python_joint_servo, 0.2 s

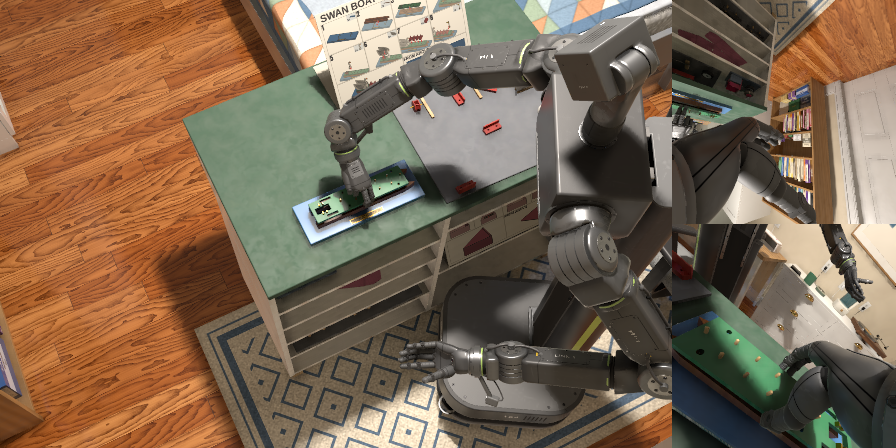R joints 55 24 -87 43 115 -71 -115, 490 -165 60, -1 0 -100, -50 87 0, 55, tips 12 6 105, 20 73 106, 5 74 105, -9 35 47, -18 35 43. L joints -51 25 8 123 -104 -8 -11, 343 345 218, 88 38 28, -45 52 72, 81, tips 13 10 103, 18 -89 104, 3 -90 105, -11 -90 102, -24 -88 86. Torso joints 914. Base. Camera 423 824 1866, 6 -44 -90, -100 -8 -3
right.servo_j([0.963, 0.416, -1.524, 0.743, 2.006, -1.233, -2.006])
right.gripper.move(0.055)
right.move_thumb(0.012, 0.006, 0.105)
right.move_index(0.020, 0.073, 0.106)
right.move_middle(0.005, 0.074, 0.105)
right.move_ring(-0.009, 0.035, 0.047)
right.move_little(-0.018, 0.035, 0.043)
left.servo_j([-0.882, 0.429, 0.139, 2.146, -1.821, -0.143, -0.186])
left.gripper.move(0.081)
left.move_thumb(0.013, 0.010, 0.103)
left.move_index(0.018, -0.089, 0.104)
left.move_middle(0.003, -0.090, 0.105)
left.move_ring(-0.011, -0.090, 0.102)
left.move_little(-0.024, -0.088, 0.086)
torso.move(0.914)
base.move(0.000, 0.000, 0.000)

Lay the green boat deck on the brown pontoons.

right.servo_j([0.963, 0.399, -1.521, 0.706, 2.012, -1.247, -2.005])
right.gripper.move(0.040)
right.move_thumb(0.013, 0.024, 0.103)
right.move_index(0.019, 0.064, 0.105)
right.move_middle(0.005, 0.065, 0.104)
right.move_little(-0.018, 0.034, 0.043)
left.servo_j([-0.882, 0.430, 0.139, 2.146, -1.822, -0.144, -0.185])
left.move_middle(0.003, -0.089, 0.105)
